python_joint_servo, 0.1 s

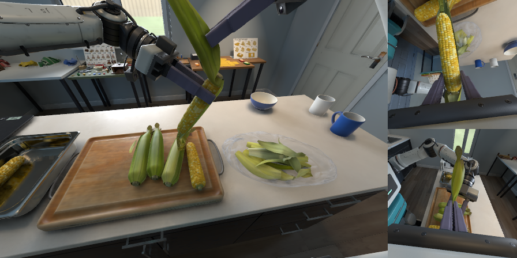R joints 100 48 -52 87 128 -87 -27, 450 -118 415, 9 82 -57, 99 -10 0, 2. L joints 117 13 -111 66 -4 68 108, 453 -121 296, -34 -78 -52, 93 -34 -10, 43. Torso joints 390. Base. Head -12 41. Camera 152 -17 452, 74 -16 -66, -21 -98 0
right.servo_j([1.742, 0.842, -0.914, 1.524, 2.242, -1.523, -0.474])
right.gripper.move(0.002)
left.servo_j([2.036, 0.222, -1.939, 1.151, -0.065, 1.195, 1.891])
left.gripper.move(0.043)
torso.move(0.390)
base.move(0.000, 0.000, 0.000)
head.move(-0.208, 0.716)

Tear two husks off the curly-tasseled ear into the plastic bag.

right.servo_j([1.719, 0.886, -0.909, 1.591, 2.231, -1.487, -0.442])
right.gripper.move(0.000)
left.servo_j([2.103, 0.231, -1.984, 1.196, -0.116, 1.190, 1.934])
left.gripper.move(0.004)
head.move(-0.210, 0.716)
